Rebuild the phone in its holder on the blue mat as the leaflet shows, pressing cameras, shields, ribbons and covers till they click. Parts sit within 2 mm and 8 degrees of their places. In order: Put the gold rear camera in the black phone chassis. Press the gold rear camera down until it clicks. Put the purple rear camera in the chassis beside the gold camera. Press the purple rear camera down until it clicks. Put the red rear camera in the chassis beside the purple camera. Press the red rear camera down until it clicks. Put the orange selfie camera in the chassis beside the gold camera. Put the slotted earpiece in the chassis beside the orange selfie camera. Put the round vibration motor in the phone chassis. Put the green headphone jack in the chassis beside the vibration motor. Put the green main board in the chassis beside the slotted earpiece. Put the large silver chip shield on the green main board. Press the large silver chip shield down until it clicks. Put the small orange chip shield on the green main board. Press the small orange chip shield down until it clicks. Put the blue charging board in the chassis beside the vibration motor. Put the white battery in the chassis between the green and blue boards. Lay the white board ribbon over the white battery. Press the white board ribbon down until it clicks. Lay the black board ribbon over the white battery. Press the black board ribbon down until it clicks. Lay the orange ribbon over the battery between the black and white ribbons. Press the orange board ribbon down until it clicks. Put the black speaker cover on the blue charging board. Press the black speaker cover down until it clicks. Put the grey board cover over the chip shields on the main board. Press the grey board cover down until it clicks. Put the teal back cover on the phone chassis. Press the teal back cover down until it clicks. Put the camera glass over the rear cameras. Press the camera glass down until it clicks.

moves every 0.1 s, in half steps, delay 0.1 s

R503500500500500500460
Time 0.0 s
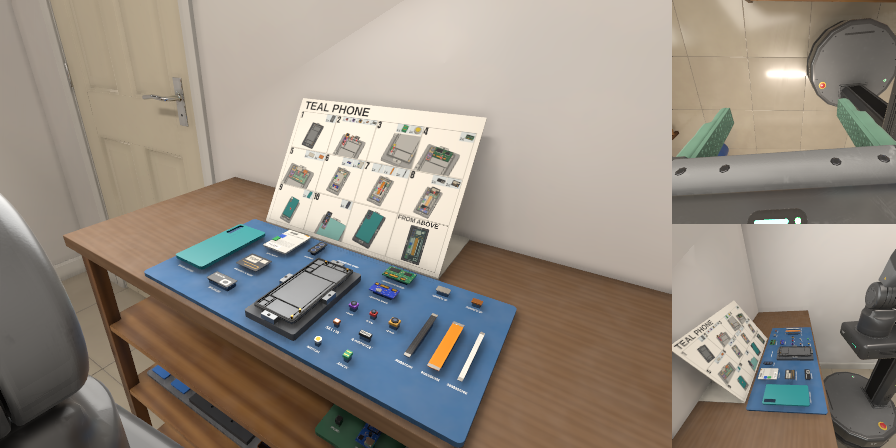C525 R372525360500600500588500452110e428424299

R517504500500500500460
R541508502500500500460
R569514504500502500500
R592522507500502500460
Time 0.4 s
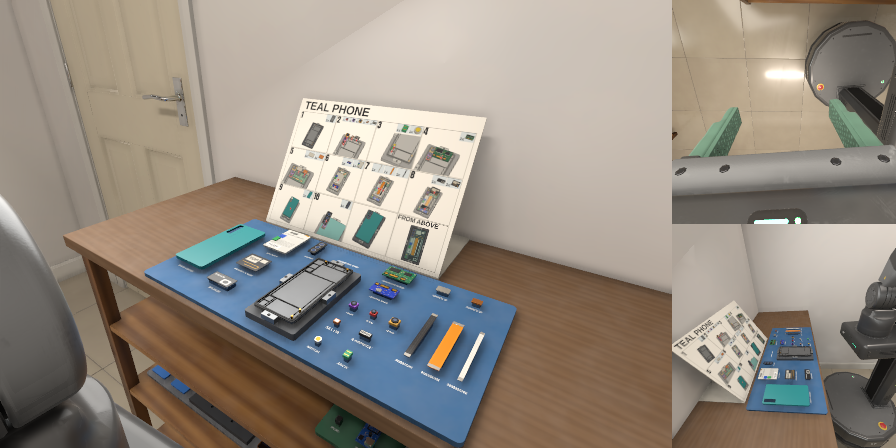C525 R378526361500600500588500452082e430424298

R602526509500502500460
R605526509500502500470
R606526507
R606526507501502499500
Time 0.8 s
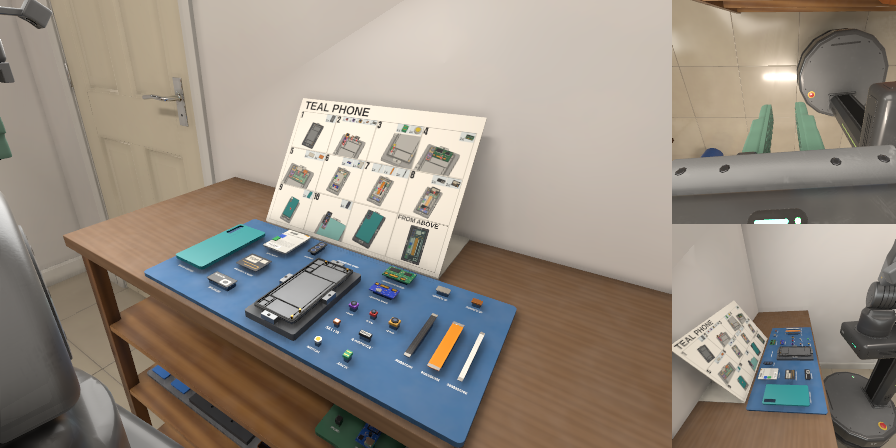C525 R400532363500600500587500451023e437422296

R605526509
R605528509500502500500
R606528507
R606528507500502497500
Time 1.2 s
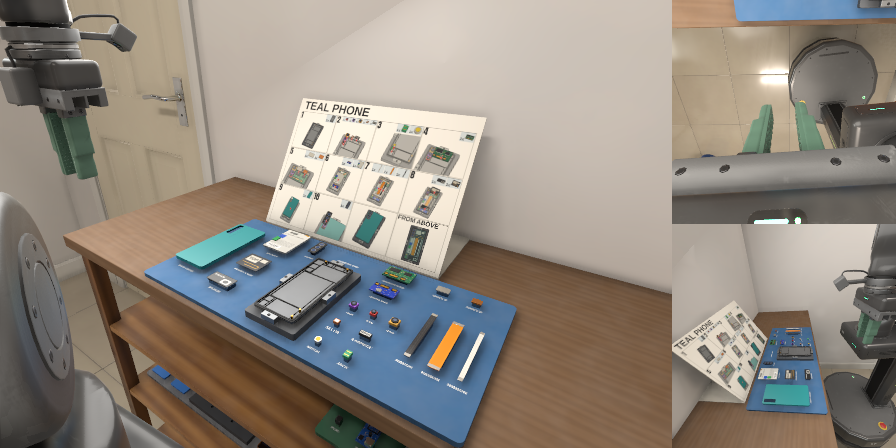C525 R423538364499600500586501449023e443422295

R605530509500504497500
R605530509
R605530509501502499500
R605532509
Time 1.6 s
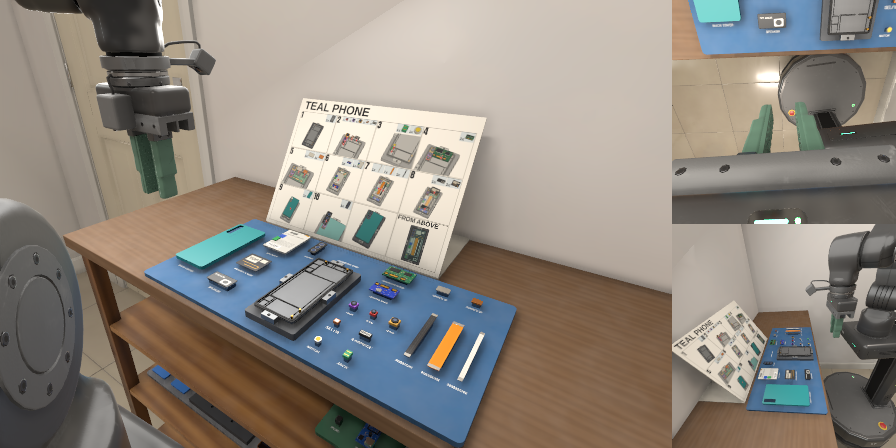C525 R446545366499600499585500448023e446422299

R605534509501502499500
R605532509
R605532509500502497500
R605534509500502497500
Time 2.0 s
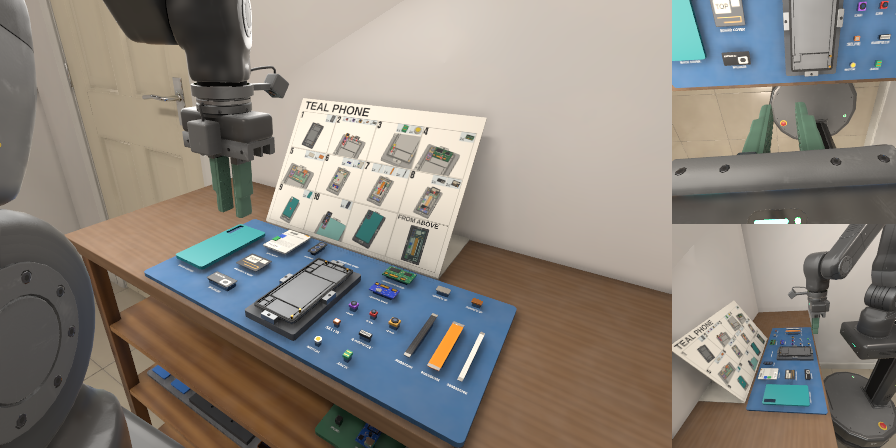C525 R469552368499600500584501446023e451424308

R606534510500502497500
R606534510
R605536509500502497500
R605536509
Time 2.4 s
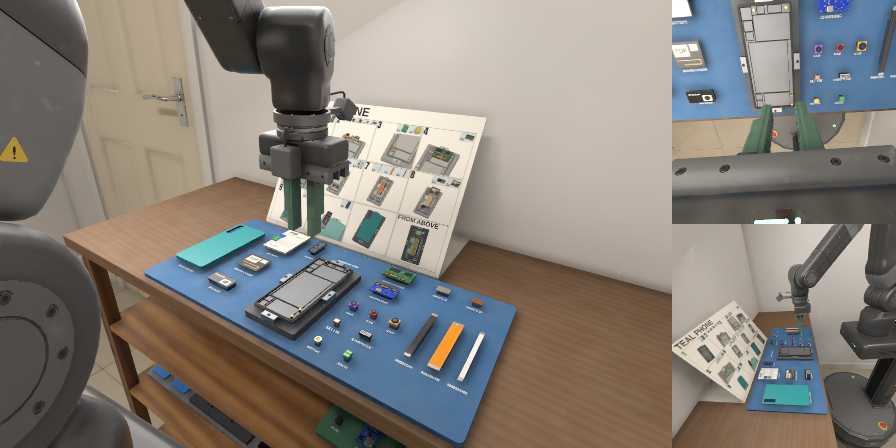C525 R491560370499600500584500445023e461428319

R589530507501502499500
R565522506500502500500
R538512504
hold
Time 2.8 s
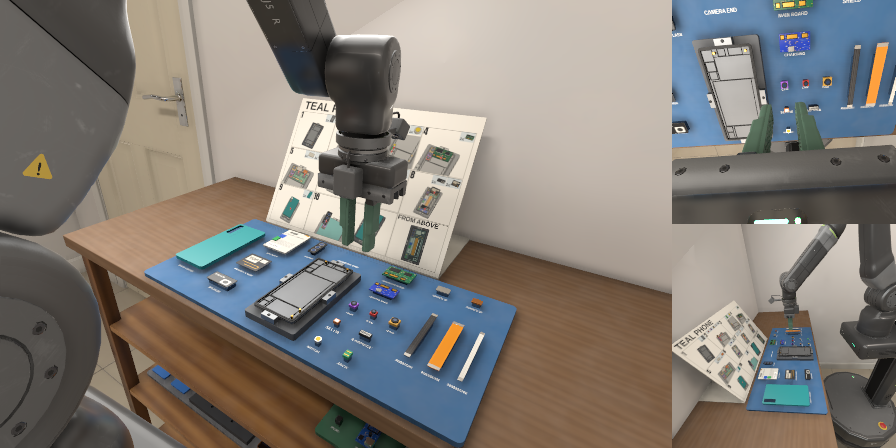C525 R509566371499600500583501444023e472433328

R501498499
hold
hold
hold
hold
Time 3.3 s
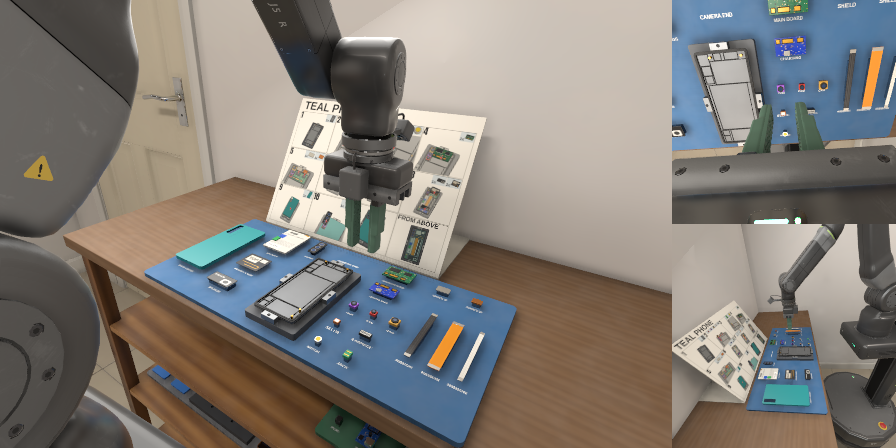C525 R510566372500600500583500444023e473434329

R499498499
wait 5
R506512489501500499500
R513528479
R521546468
R528558460
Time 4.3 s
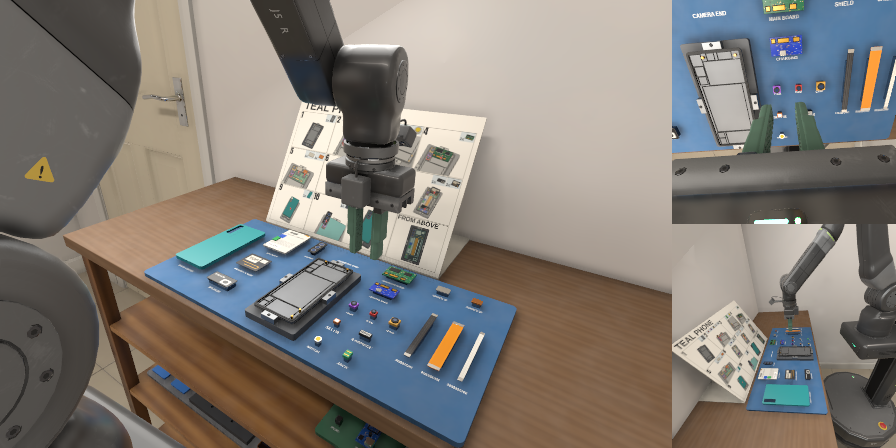C525 R511569370500600500583500444023e474435330

R533566459
R530568459
R524556468
R516538479
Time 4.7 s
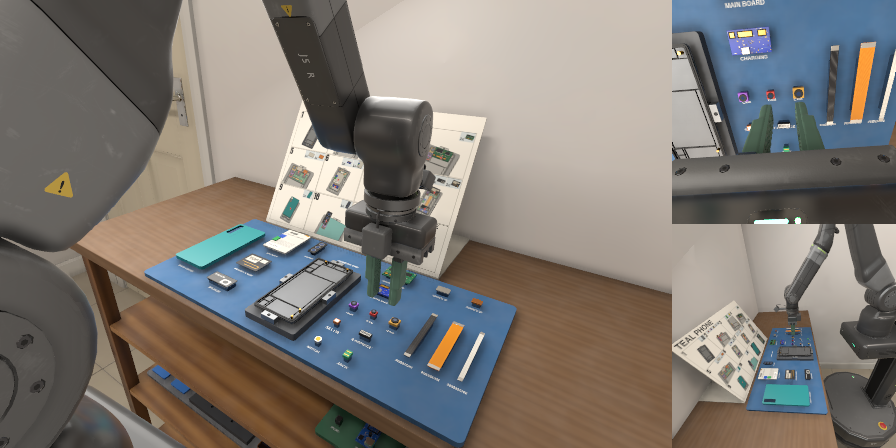C525 R518583361500600500583500444023e484442336

R507518487
hold
hold
hold
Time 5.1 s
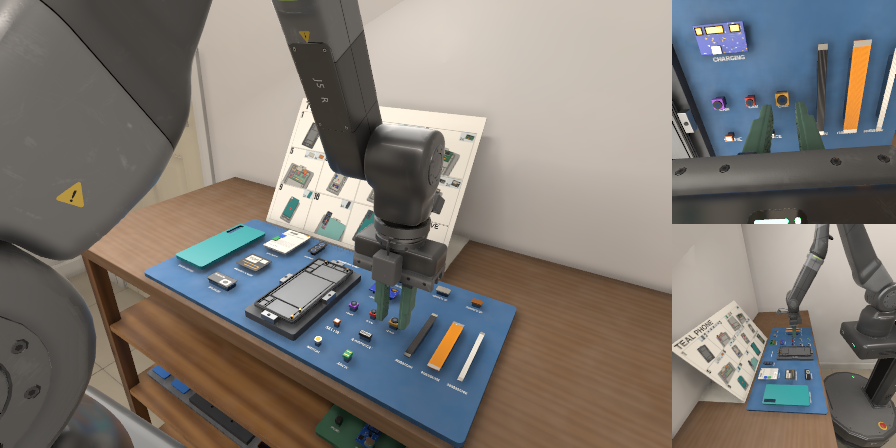C525 R520589358500600500583500444023e488445339

R499506499500502500500
R497510500
R497510500
R499506499
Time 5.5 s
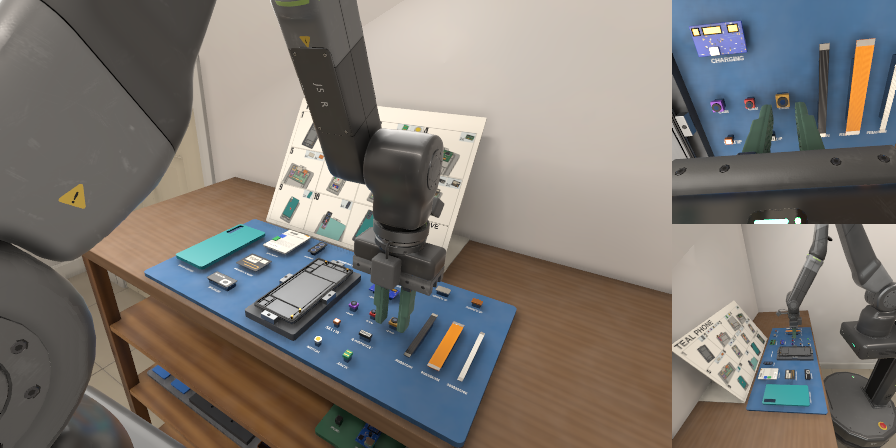C525 R520590358500600500582500443023e489446340

R500504497
hold
hold
R499498499500500500487
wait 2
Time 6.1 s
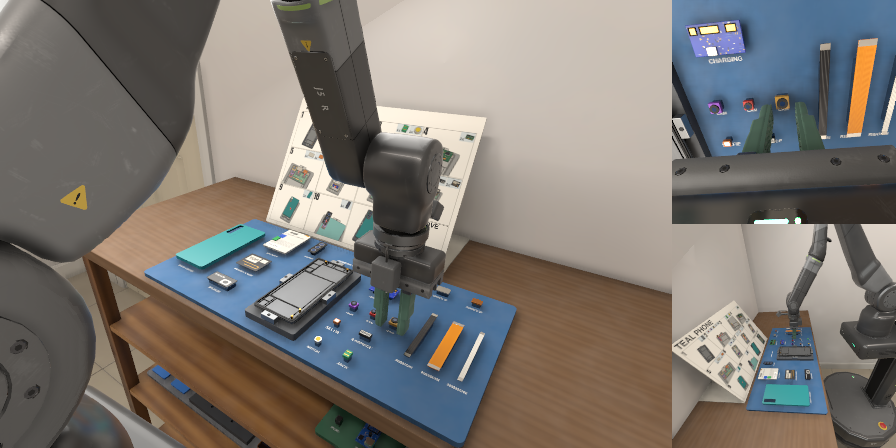C525 R520591358500600500582500443023e489447340

hold
hold
R499500499500500500496
hold
R499498499500500500496
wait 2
R499490499
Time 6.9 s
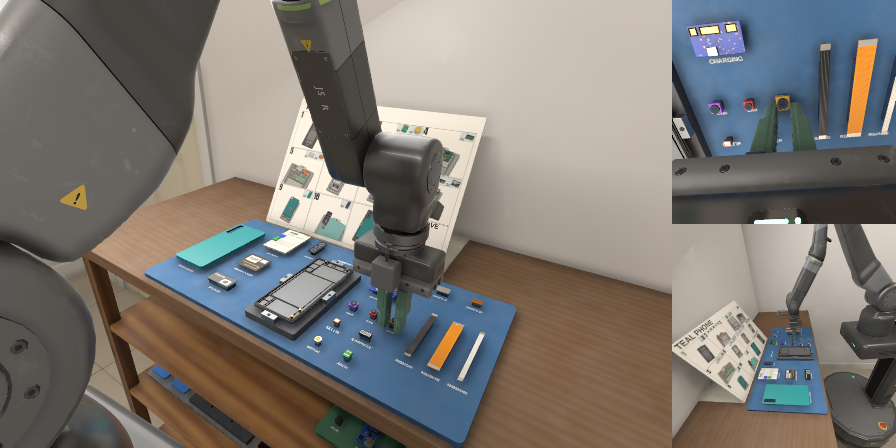C525 R520591358500600500582500443013e489447340

R496480501
R483478517
R467484538
R450486561
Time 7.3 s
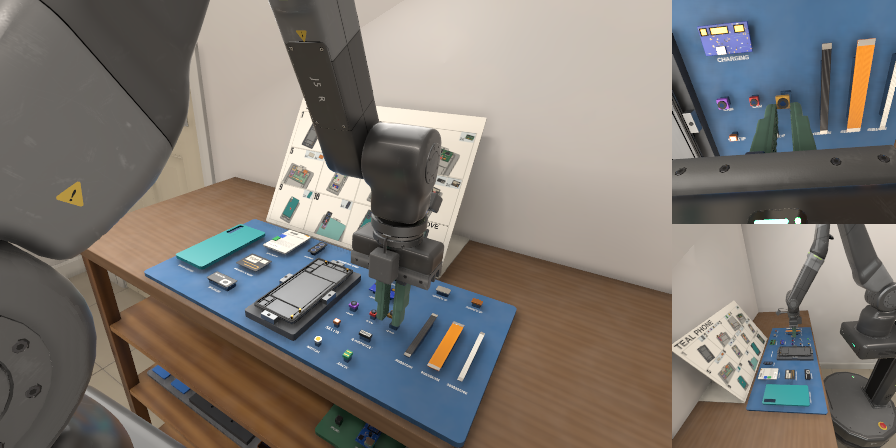C525 R518588360500600500582500443013e487445339

R439484575
R435486582
R435492582
R433498580
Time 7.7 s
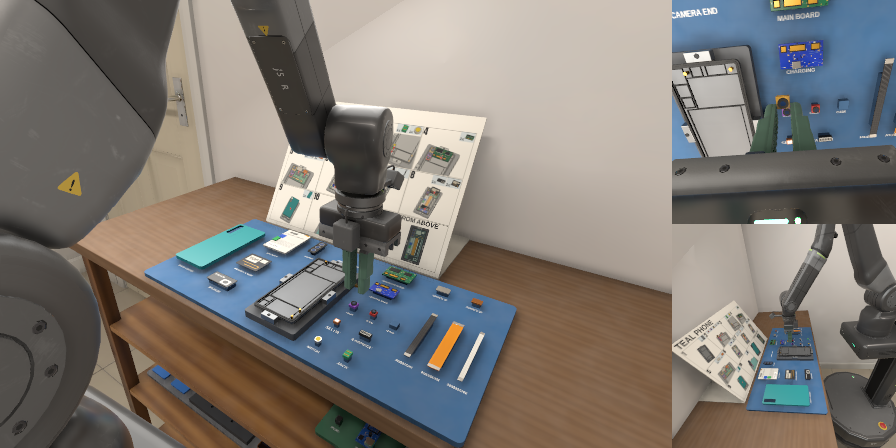C525 R506585376500600500582500443013e476444344

R438500576
R450500561
R465502541
R483502520
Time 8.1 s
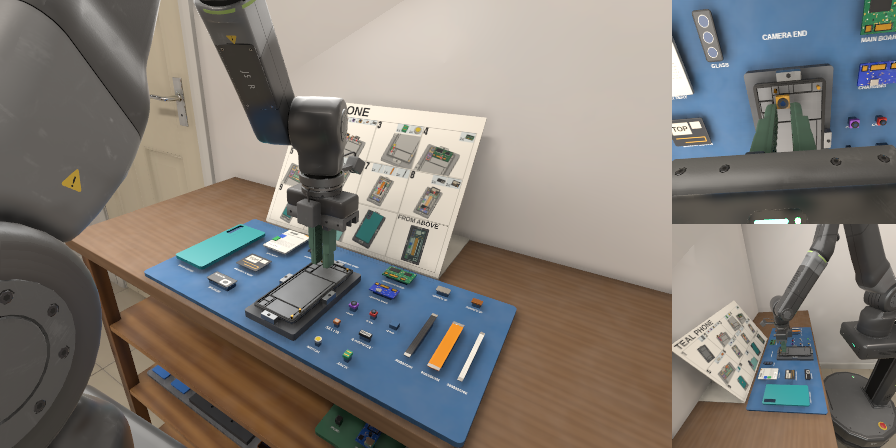C525 R493585392500600500582499443013e467448351

hold
R500498497
hold
hold
